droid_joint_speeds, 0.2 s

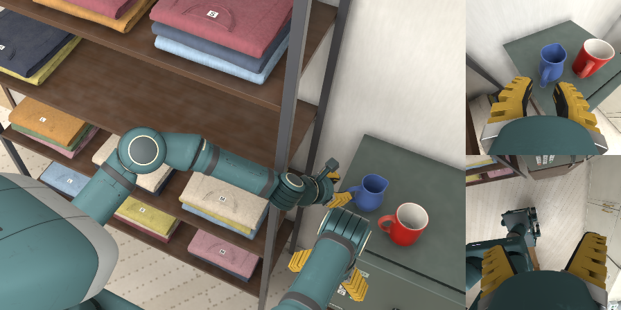R joints 3 -15 -8 121 -23 71 -3, 330 -340 253, 0 0 -100, 0 -100 0, 87. L joints -14 70 37 81 55 -34 -101, 647 -276 81, 68 -48 -55, -63 -77 -10, 35. Torso joints 180. Camera -95 -355 1208, 52 26 -82, 45 -89 0

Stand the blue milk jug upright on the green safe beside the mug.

[0.00, -0.01, 0.00, 0.00, 0.00, 0.00, 0.00, 0.00, -0.01, -0.10, 0.00, 0.07, 0.08, -0.01, -0.02, 0.62, 0.000]
